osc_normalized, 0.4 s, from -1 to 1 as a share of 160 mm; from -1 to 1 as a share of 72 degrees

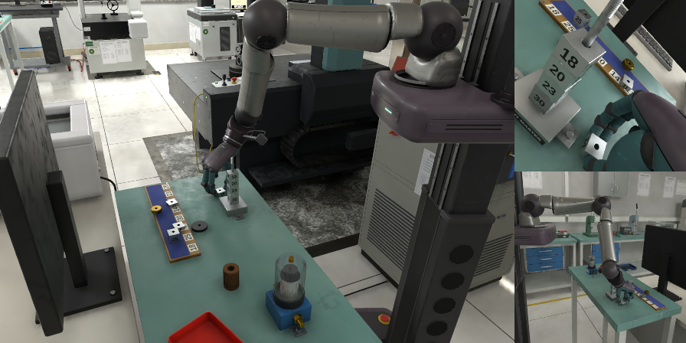R 532 -135 867, 0 0 -100, 81 58 0, 23, tips 15 27 125, 24 65 126, 6 65 126, -10 40 66, -21 40 59. Base. Camera 455 854 1455, -3 -88 -47, -100 3 1

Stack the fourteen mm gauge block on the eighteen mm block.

[-0.001, 0.000, 0.045, 0.000, 0.000, 0.000, 0.90, 0.012, 0.128, -0.052, -0.011, -0.061, -0.024, -0.005, -0.055, -0.035, 0.000, 0.000, -0.025, 0.004, 0.000, -0.021, 0.000, 0.000, 0.000]
